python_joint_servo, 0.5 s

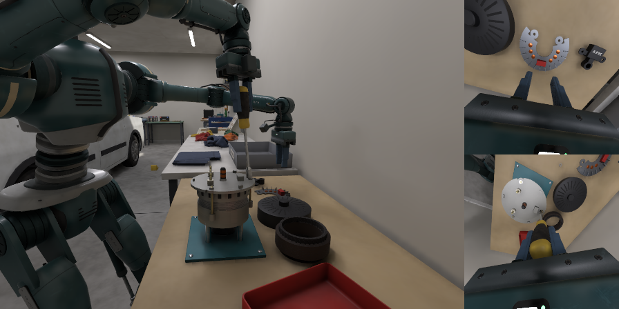R joints 109 0 -90 71 -80 98 -76, 480 51 333, 13 -9 -99, 55 83 0, 29. L joints 86 43 -95 64 -89 82 -132, 574 339 133, 0 0 -100, -46 89 0, 38. Torso joints 403. Base. Camera 595 -518 327, -24 95 -19, 97 24 0
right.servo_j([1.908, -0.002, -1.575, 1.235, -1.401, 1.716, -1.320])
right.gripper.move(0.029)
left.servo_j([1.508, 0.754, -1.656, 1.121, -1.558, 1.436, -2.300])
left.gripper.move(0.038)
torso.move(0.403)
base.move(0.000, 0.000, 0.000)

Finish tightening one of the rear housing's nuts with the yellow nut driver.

right.servo_j([1.884, 0.012, -1.564, 1.131, -1.357, 1.726, -1.233])
right.gripper.move(0.000)
